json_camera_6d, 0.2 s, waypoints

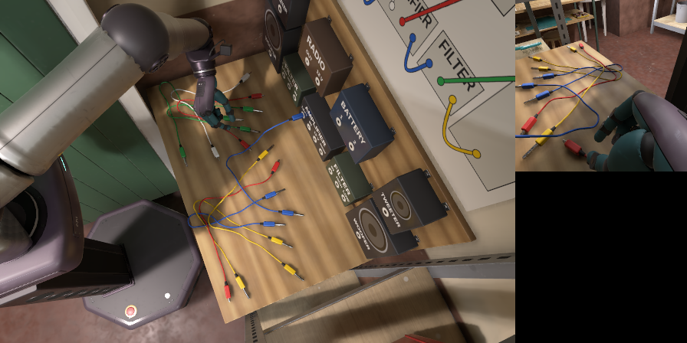R -79 -137 901, 55 52 66, -45 84 -29, 4, tips 14 33 125, 16 60 125, 6 44 74, -10 40 66, -21 39 59. Base. Camera 892, 4 -30 -95
{"arm": {"position": [-0.079, -0.137, 0.901], "rotation": [0.704, 0.141, -0.696, -0.454, 0.844, -0.287], "gripper": 0.004, "thumb": [0.014, 0.033, 0.125], "index": [0.016, 0.060, 0.125], "middle": [0.006, 0.044, 0.074], "ring": [-0.010, 0.040, 0.066], "little": [-0.021, 0.039, 0.059]}, "base": [0.000, 0.000, 0.000]}

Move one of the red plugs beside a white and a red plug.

{"arm": {"position": [-0.067, -0.119, 0.910], "rotation": [0.713, 0.123, -0.690, -0.430, 0.855, -0.291], "gripper": 0.011, "thumb": [0.014, 0.027, 0.125], "index": [0.015, 0.066, 0.125], "middle": [0.006, 0.044, 0.075], "ring": [-0.010, 0.040, 0.067], "little": [-0.021, 0.039, 0.059]}, "base": [0.000, 0.000, 0.000]}
